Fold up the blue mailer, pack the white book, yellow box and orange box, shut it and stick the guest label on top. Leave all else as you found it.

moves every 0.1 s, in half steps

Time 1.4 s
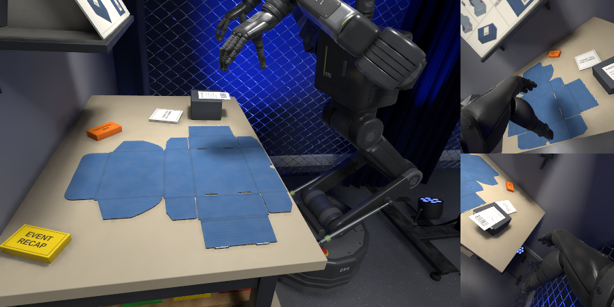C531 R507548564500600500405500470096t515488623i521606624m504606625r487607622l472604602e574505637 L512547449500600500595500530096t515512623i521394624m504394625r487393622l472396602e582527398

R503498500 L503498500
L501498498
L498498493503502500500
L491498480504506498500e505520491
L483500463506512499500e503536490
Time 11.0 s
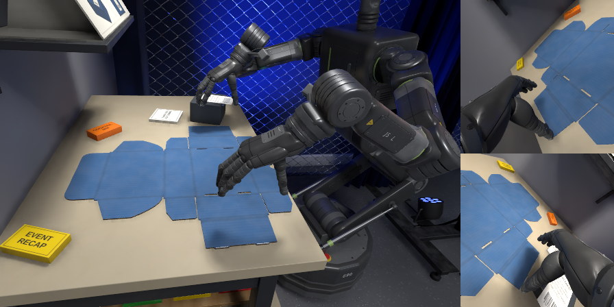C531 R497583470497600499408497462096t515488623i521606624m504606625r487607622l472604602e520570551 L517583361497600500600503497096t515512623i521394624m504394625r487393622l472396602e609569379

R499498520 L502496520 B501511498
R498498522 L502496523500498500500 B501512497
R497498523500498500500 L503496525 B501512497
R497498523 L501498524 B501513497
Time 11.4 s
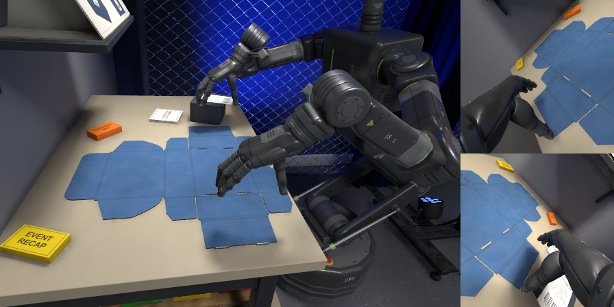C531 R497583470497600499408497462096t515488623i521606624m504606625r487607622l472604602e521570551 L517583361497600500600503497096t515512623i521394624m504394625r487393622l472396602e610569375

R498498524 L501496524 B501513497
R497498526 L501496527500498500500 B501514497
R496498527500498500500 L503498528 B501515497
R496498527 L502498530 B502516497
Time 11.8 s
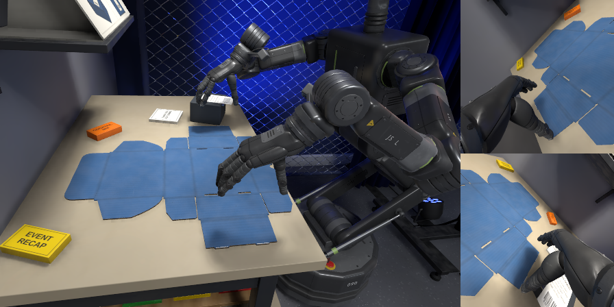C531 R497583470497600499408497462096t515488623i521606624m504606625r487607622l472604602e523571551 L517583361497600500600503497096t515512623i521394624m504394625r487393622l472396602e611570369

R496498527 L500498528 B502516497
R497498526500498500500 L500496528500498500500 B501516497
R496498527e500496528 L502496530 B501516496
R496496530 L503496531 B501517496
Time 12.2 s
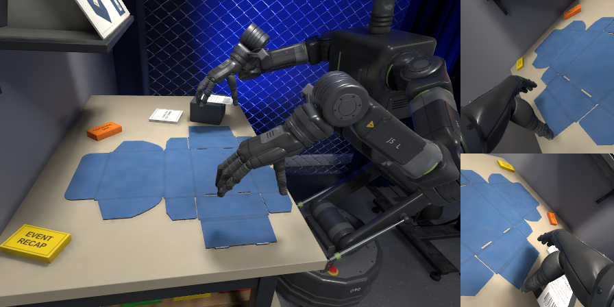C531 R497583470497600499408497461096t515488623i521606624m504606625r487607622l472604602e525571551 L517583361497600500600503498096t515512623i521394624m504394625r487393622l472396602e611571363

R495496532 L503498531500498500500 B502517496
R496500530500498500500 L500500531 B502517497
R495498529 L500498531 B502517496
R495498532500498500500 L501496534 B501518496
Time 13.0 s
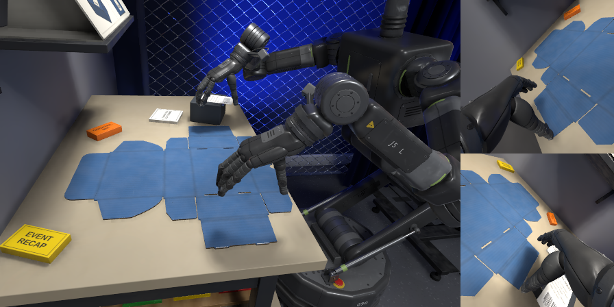C531 R497583470497600499408496462096t515488623i521606624m504606625r487607622l472604602e531572550 L517583361497600500600503497096t515512623i521394624m504394625r487393622l472396602e610573350

R495498532 L500498531 B501518496
R495498532 L502498532 B501518496
R498496532500498500500 L502494532 B501518496
R496498530 L502496532499498502500 B502518496
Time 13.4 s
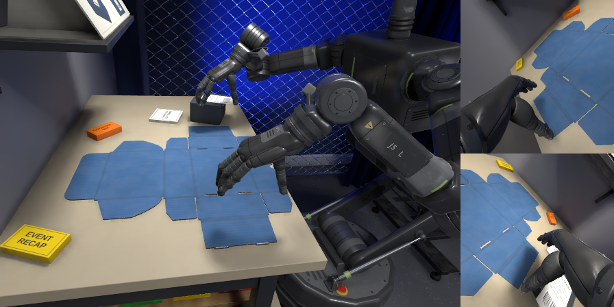C531 R497583470497600499408496462096t515488623i521606624m504606625r487607622l472604602e534572549 L517583361497600500600503497096t515512623i521394624m504394625r487393622l472396602e608574344

R496500530 L500498531 B502518497
R496498530500498500500 L502498530500498500500 B502517497
R496498527 L502498530 B501517497
R496498530 L502496532 B501517496
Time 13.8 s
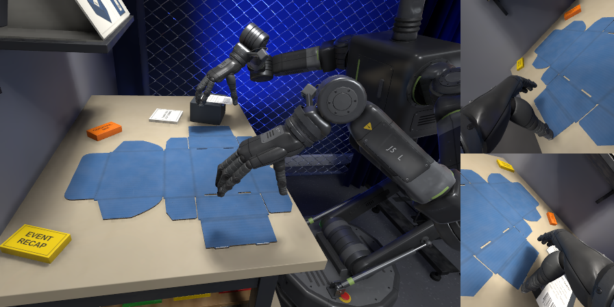C531 R497583470497600499408497461096t515488623i521606624m504606625r487607622l472604602e538572548 L517583361497600500600503498096t515512623i521394624m504394625r487393622l472396602e606575338

R497498529 L502496530500498500500 B501517496
R496496527500498500500 L501498527 B501516496
R494498526 L501498527 B501515497
R496498527 L502498530 B502515497
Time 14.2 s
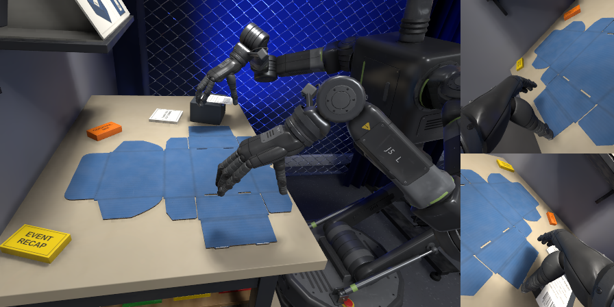C531 R497583470497600499408497462096t515488623i521606624m504606625r487607622l472604602e543572546 L517583361497600500600503497096t515512623i521394624m504394625r487393622l472396602e603576331

R497498526 L501496527500498500500 B502515497
R497498526 L503498525 B501515497
R498498522500498500500 L502498523 B501514497
R500498523 L504496524 B501513497
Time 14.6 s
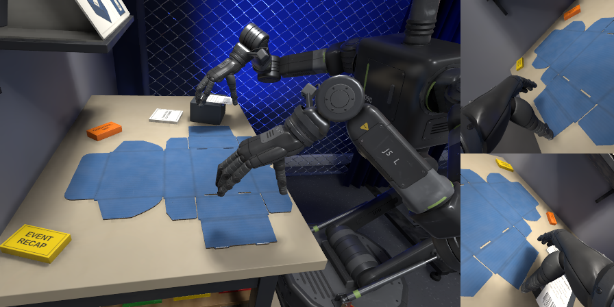C531 R497583470497600499408497462096t515488623i521606624m504606625r487607622l472604602e546572545 L517583361497600500600503497096t515512623i521394624m504394625r487393622l472396602e601577328

R498498522 L501496524499498502500 B501512497
R495500522 L500498523 B501512497
R496498520 L502498520 B501512497
R499498517500498500500e509492518 L502498517 B501511498
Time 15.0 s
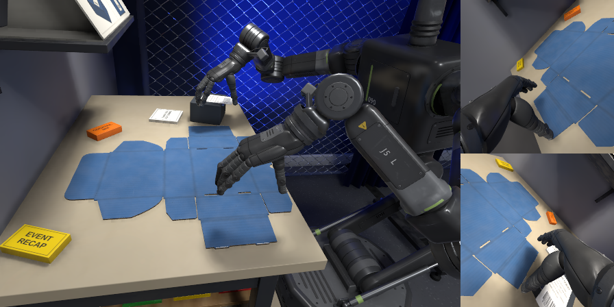C531 R497583470497600499407497462096t515488623i521606624m504606625r487607622l472604602e549571544 L517583362496600500600504497096t515512623i521394624m504394625r487393622l472396602e599577325

R500496516 L502498517 B501510498
R500496516 L502498517 B501509498
R499498514 L502498517 B500508498
R500500513 L501498514500498500500 B500507499
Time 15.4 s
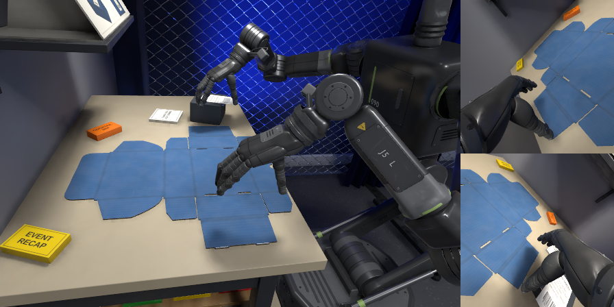C531 R497583470497600499408497462096t515488623i521606624m504606625r487607622l472604602e552570544 L517583361496600500600504497096t515512623i521394624m504394625r487393622l472396602e597578322

R500498513 L503496513 B501507499
R500498510499498502500 L502498510 B501506499
R498498509 L501498508 B500505499
R501498508 L501498508 B500505499
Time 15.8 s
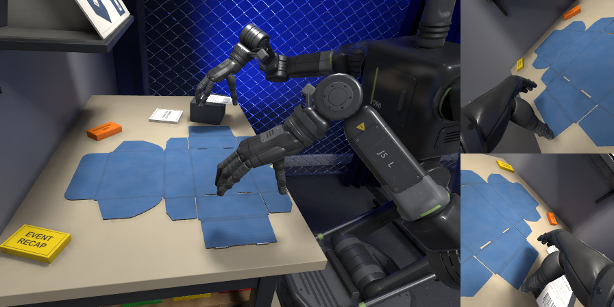C531 R497583470497600499408496461096t515488623i521606624m504606625r487607622l472604602e554570543 L517583361497600500600503497096t515512623i521394624m504394625r487393622l472396602e595578321

R501496508 L504496508 B500504499
B501503499
R500498503 L502498504
hold
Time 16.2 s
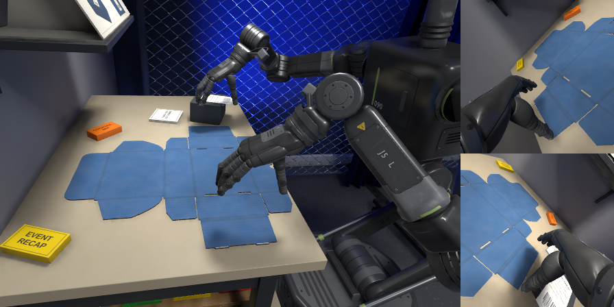C531 R497583470496600499408496462096t515488623i521606624m504606625r487607622l472604602e555570543 L517583361497600500600503497096t515512623i521394624m504394625r487393622l472396602e595578320

hold
hold
hold
hold
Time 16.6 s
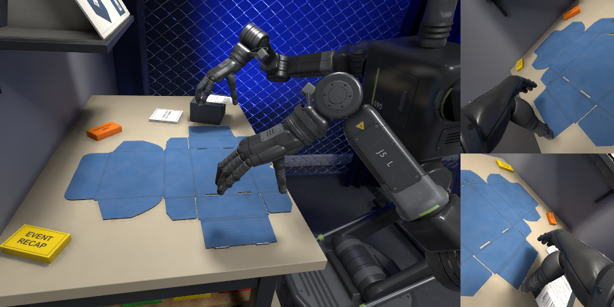C531 R496583470497600499408496462096t515488623i521606624m504606625r487607622l472604602e555570543 L517583362497600500600503497096t515512623i521394624m504394625r487393622l472396602e595578320

hold
R502500501 L502500501
Re506494499 Le506494502
R503500500e512486502 L502500501e513486503
R501498498e516478500 Le520480504
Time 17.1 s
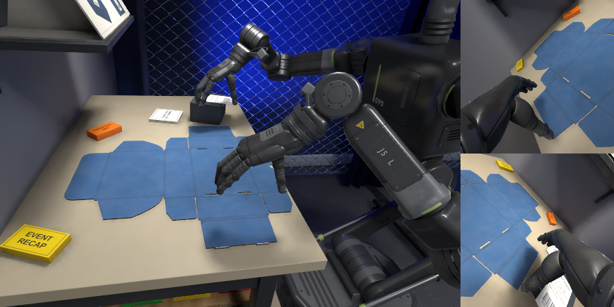C531 R496583470496600499408496462096t515488623i521606624m504606625r487607622l472604602e556568543 L517583362497600500600503497096t515512623i521394624m504394625r487393622l472396602e596577320

Re517478501 Le522480505
Re520474501 Le523476506
Re520472501 Le523472506
Re520470501 Le523470506
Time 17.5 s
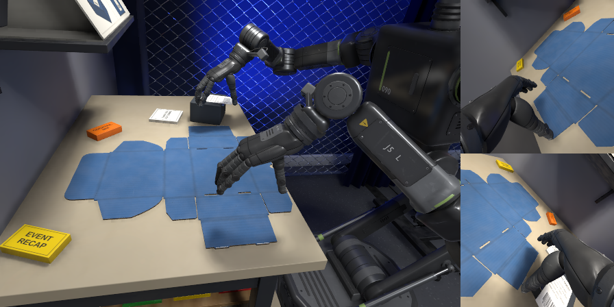C531 R496583470497600499408496462096t515488623i521606624m504606625r487607622l472604602e560563543 L517583362497600500600503497096t515512623i521394624m504394625r487393622l472396602e600572321

Re518472499 Le523472506
R502498501e518472499 Le521472506
R503498500e516474500 L503498500e518476507
R502496501e511478499 Le513480506
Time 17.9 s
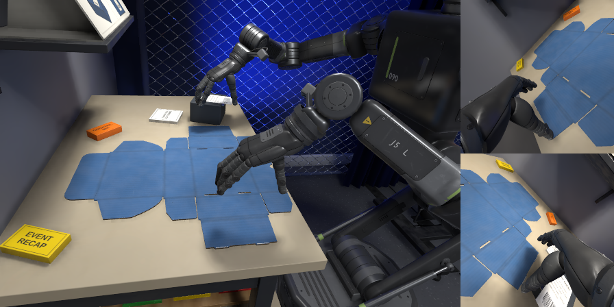C531 R497583470497600499408496462096t515488623i521606624m504606625r487607622l472604602e563557543 L517583362497600500600503497096t515512623i521394624m504394625r487393622l472396602e605566323

Re508484499 Le510484503
L500496500
hold
hold
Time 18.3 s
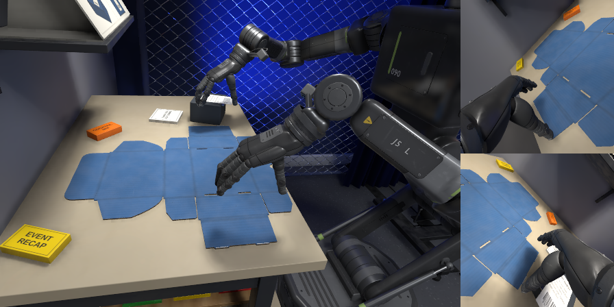C531 R496583470497600499408496462096t515488623i521606624m504606625r487607622l472604602e564555543 L517583362497600500600503497096t515512623i521394624m504394625r487393622l472396602e606564323

hold
R503494500
hold
hold
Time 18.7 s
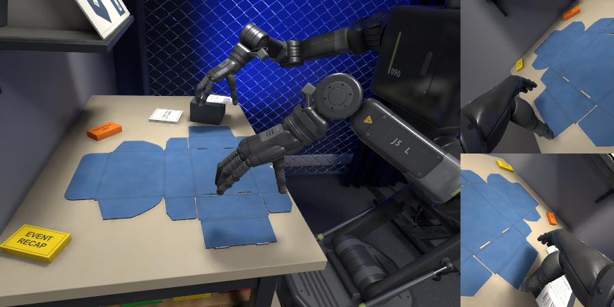C531 R497583470497600499408496462096t515488623i521606624m504606625r487607622l472604602e564555543 L517583362497600500600503497096t515512623i521394624m504394625r487393622l472396602e606564323

R490508502509500502500t500510501i500495501m500495500r500494500l500496502
R479520504517502504500t500515501i500489501m500489500r500489500l500492504
R475526503522502505500t500515501i500488501m500488500r500488500l500492504
R475526503523502506500t500512500i500488500m500488500r500488500
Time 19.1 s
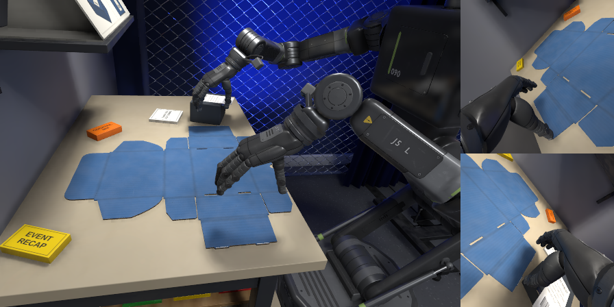C531 R492587471494599510407499462077t515503624i521594626m504595625r487596622l472597606e562556540 L517583362497600500600503497096t515512623i521394624m504394625r487393622l472396602e606564323

R477526502522500508500t500512500i500489500m500488500r500488500l501494503
R481526505518500507500t500506500i500489500m500488500r500488500l501491503
R485524506515502504500t500506500i500496500m500490500r500494500l500489502
R489524507510502503500i500496500m500495500r500495500l500492501
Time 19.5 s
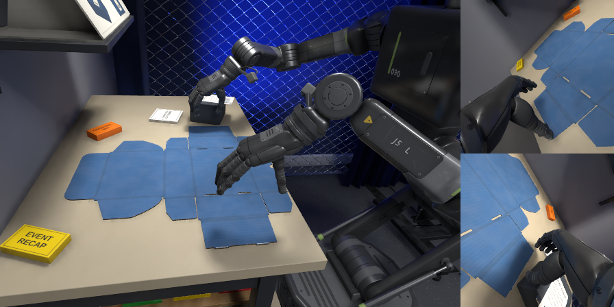C531 R488593473491597523407500463056t515512624i521583626m504582626r488584622l473586609e560557536 L517583362497600500600503497096t515512623i521394624m504394625r487393622l472396602e606564323

R497522507t500503500i500499500m500500499r500497500l500495500
R501524508t501514498i500492499m500498499r500497500
R502520510t500499500i500500499m500499500
R502520510t500509499i500495500m500495500
